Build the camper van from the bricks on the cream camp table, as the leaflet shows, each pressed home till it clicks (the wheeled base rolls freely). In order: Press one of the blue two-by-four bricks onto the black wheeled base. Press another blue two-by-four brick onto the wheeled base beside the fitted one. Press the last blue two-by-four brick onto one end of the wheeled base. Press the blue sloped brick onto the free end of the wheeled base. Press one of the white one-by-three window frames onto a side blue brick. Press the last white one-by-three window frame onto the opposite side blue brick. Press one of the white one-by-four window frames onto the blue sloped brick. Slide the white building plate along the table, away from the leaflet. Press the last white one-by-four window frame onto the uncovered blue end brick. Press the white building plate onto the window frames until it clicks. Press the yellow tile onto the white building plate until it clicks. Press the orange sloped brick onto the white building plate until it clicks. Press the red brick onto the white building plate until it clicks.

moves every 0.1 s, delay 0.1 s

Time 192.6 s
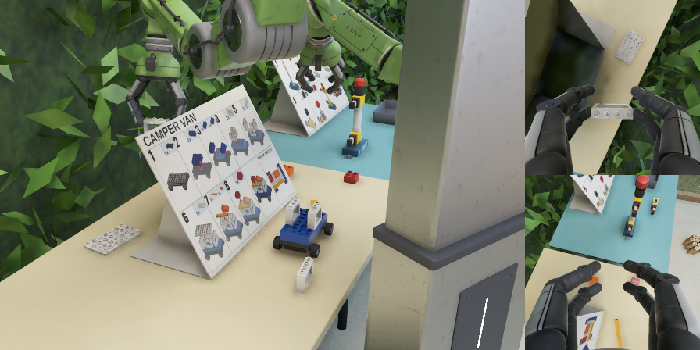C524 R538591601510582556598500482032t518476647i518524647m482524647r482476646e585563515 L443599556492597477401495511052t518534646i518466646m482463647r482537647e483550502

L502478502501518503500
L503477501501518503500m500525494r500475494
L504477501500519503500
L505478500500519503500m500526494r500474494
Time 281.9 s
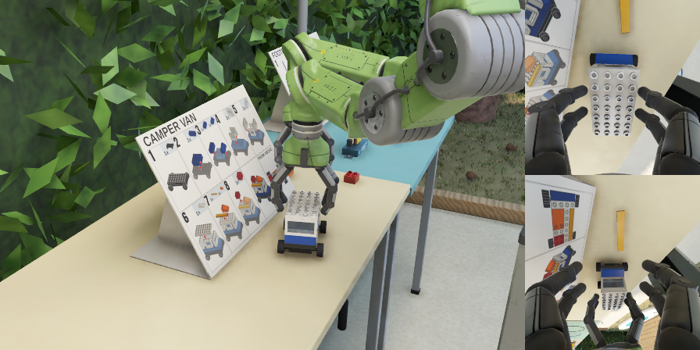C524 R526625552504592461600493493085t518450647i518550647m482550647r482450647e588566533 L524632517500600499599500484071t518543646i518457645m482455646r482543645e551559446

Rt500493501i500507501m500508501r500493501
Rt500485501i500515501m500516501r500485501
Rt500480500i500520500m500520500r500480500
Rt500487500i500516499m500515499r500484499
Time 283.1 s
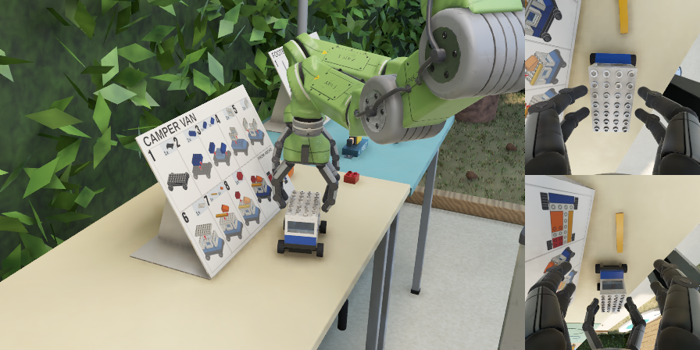C524 R527626553504593464600494493114t518436647i518565647m482565647r482435647e588567533 L524629517500600499599500485071t518543646i518457645m482457645r482543645e551558446

R508508500505499501500t500506499i500489499m500490499r500511499 L492465493500492500500
R509509501507499501500t500505500i500488500m500488500r500512500 L483467486500489500500
R509512501508499501500t500506500i500487500m500488500r500512500e507503495 L473475479500487500500e499497493
R509514501509499501500t500507500i500487495m500487496r500513495e512505490 L464484472500485500500e499503494
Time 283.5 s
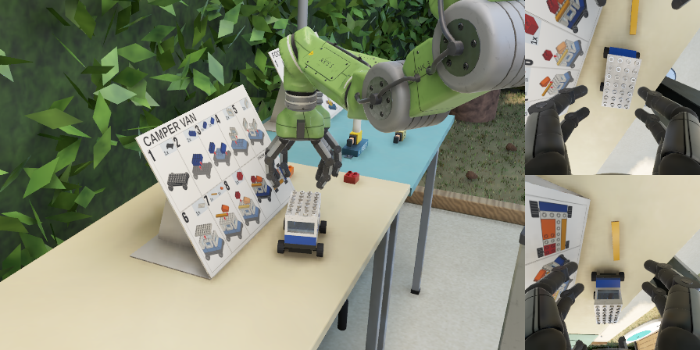C524 R530630553503596472600495493092t518443647i518551646m482552646r482449646e592569530 L518615513500600500600500498071t518543646i518457645m482457645r482543645e552553444

R508515500509499501500t500508500i500487491m500488492r500512491e513508490 L459491469500484500500
R506514500508499501500t500508500i500487485m500487486r500513486 L458497467500485500500
R504515500508499501500t500509497i500489489m500488488r500512489 L458501467500485500500
R504516500508499501500t500509493i500490493m500489492r500511493 L458504467500484501500
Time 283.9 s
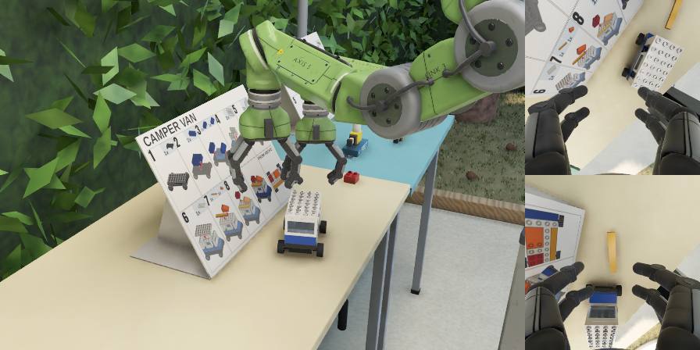C524 R533636554502599484600497495063t518454646i518533634m482534635r482466635e597571526 L500612500501600501598499521071t518543646i518457645m482457645r482543645e551554441

R503516499508499501500t500509489i500490498m500490497r500510497 L458506468500484501500
R502515499508499502500t500512487i500495499m500494499r500506499 L458506468499484501500
R502513499507499502500t500511491i500495500m500495500r500505500 L462505470499486501500
R501511499506499501500t500509495 L468503475500488502500
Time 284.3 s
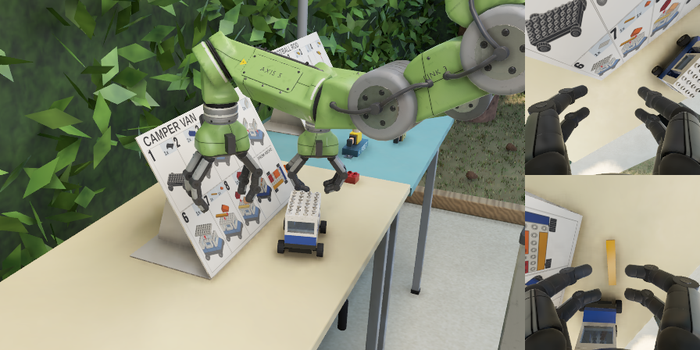C524 R533643555500600496600499496039t518468633i518524630m482523630r482477630e601574523 L482614486501600501590498544071t518543646i518457645m482457645r482543645e546554442

R501509499504500501500t500508499 L475502482500491502500
R501507499t500503500 L484502488500494501500
Rt500504498i500494497m500494497r500506497 L492501493500497501500
R501501500t500502500i500500501m500499500r500501500
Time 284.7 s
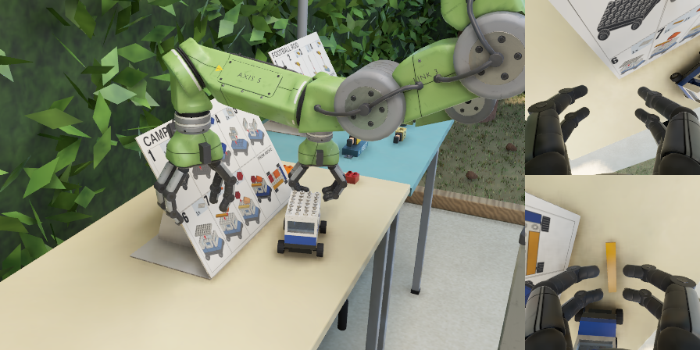C524 R534647554500600500600500496028t518476631i518521630m482521630r482479631e603575521 L472615480500600502584499554071t518543646i518457645m482457645r482543645e541555443

Rt500503500i500496499m500496499r500504499
Rt500501501i500503501m500503501r500497501
hold
Rm500503501r500497501
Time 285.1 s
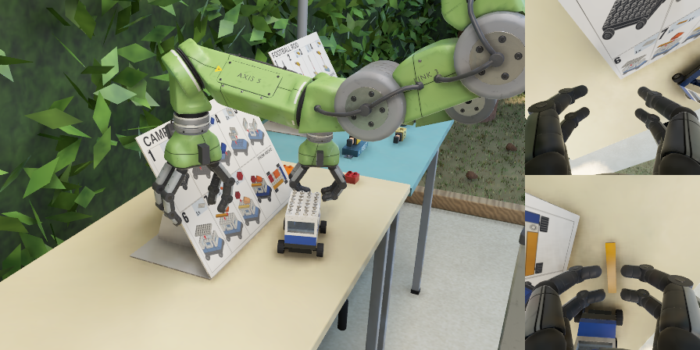C524 R534647554500600500600500496024t518479630i518519630m482519630r482481630e603575521 L472615479499600502584499554071t518543646i518457645m482457645r482543645e541555443

hold
R502498500
hold
hold
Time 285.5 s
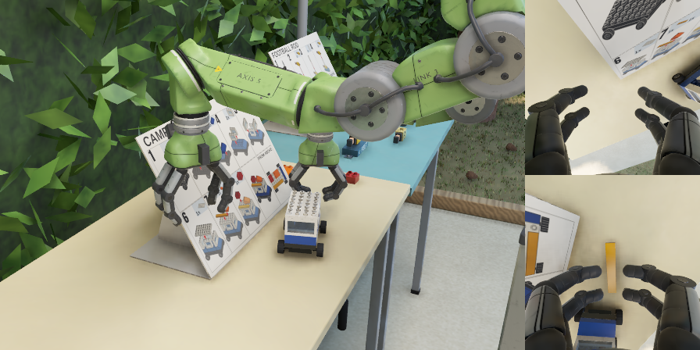C524 R534647554500600500600501496026t518479631i518521630m482521630r482479630e603575521 L472615479499600502584500554071t518543646i518457645m482457645r482543645e541555443

hold
R501503499e498493501 Le499494501
R499508499e497494501
R499513499
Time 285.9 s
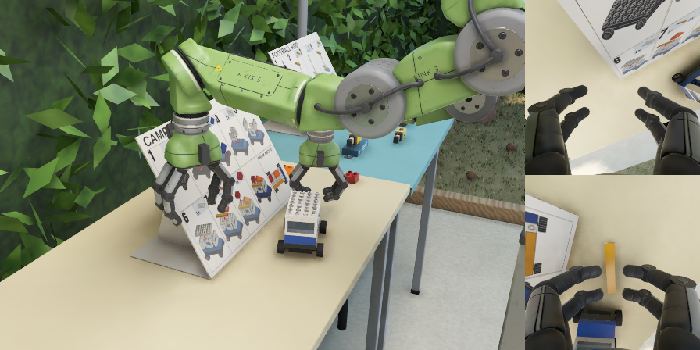C524 R534648554500600500600500496026t518479631i518521630m482521630r482479630e603574521 L472615479499600502584499554071t518543646i518457645m482457645r482543645e541554443

R500517499
R501515499
R501512500
R501509500
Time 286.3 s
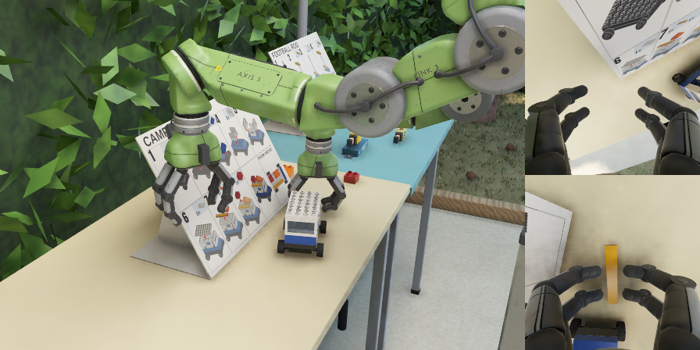C524 R533655554500600500600500496026t518479631i518521630m482521630r482479630e602574522 L472615479499600502584499554071t518543646i518457645m482457645r482543645e541554443

R501506500
hold
hold
Ri500500501
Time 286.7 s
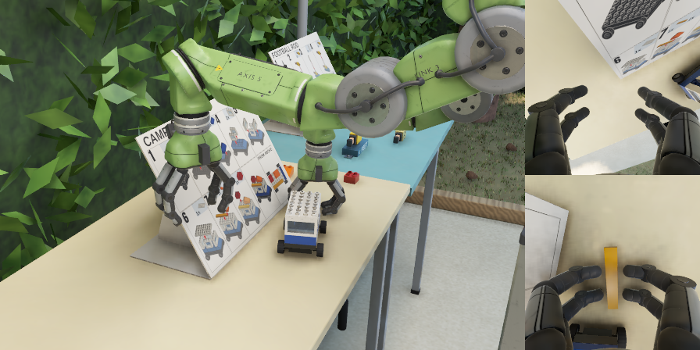C524 R533656554499600500600501496026t518479630i518521630m482521630r482479630e601574522 L472615479499600502584499554071t518543646i518457645m482457645r482543645e541554443

Rt500506501i500495501m500495501r500505501
Ri500490501m500490501r500510501
Rt500504500r500505500
Rt500502500i500495500m500495500r500505500
Rt500498499i500499499m500499499r500501499
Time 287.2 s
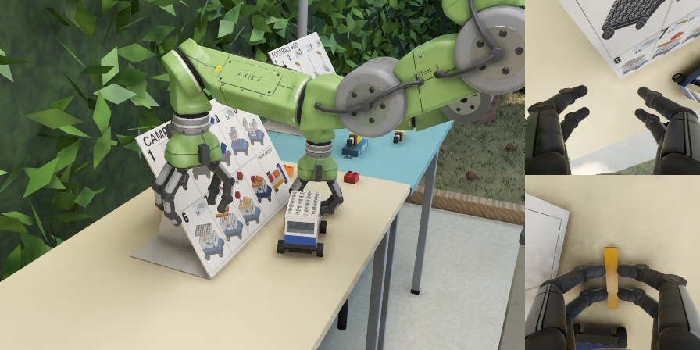C524 R533656554499600500600501496013t518484631i518513631m482514631r482485631e601575522 L472615479499600502584499554071t518543646i518457645m482457645r482543645e541554443

Rt500500499i500497498m500497498r500505498
Rt500501498i500496497m500495497r500506497
Ri500496499m500496499
Ri500497499m500496499
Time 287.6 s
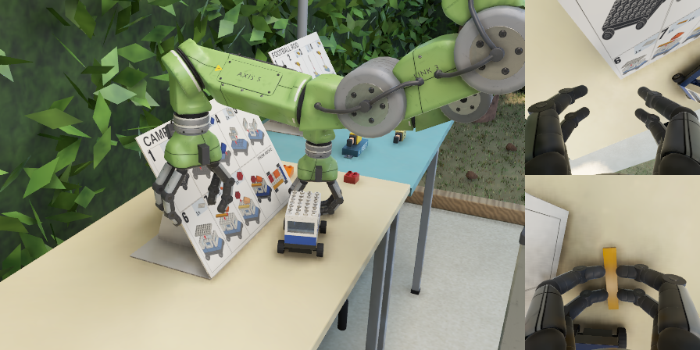C524 R533656554499600500600501496012t518484629i518512629m482513629r482486630e601575522 L472615479499600502584499554071t518543646i518457645m482457645r482543645e541554443

hold
Rt500501500
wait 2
R502500499
R502498499
R501496499
R501494499
R501493500
